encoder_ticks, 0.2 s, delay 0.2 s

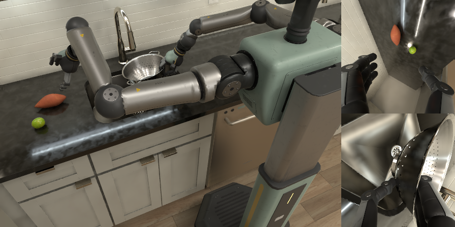R joints 90 -7 -108 64 -42 2 103, 617 228 964, 25 46 -85, 40 75 52, 0, tips 0 -12 144, 23 7 146, 0 3 146, -23 4 147. L joints 7 88 15 92 -83 -30 85, 508 718 1178, 45 47 -76, -88 10 -46, 95, tips 0 57 145, 23 -55 147, 0 -55 147, -23 -56 147. Torso joints 799. Camera -511 662 1855, 66 -27 -70, -40 -92 -2
3074,1964,814,2771,1569,2067,3222,0,0,-12,144,23,7,146,0,3,146,-23,4,147,2132,3055,2224,3095,1106,1707,3019,95,0,57,145,23,-55,147,0,-55,147,-23,-56,147,799

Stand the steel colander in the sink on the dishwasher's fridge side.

3012,1858,791,2609,1596,2086,3184,0,0,11,131,23,-6,140,0,-9,140,-23,-9,140,2132,3055,2224,3098,1104,1707,3022,95,0,57,145,23,-56,147,0,-56,147,-23,-56,147,799
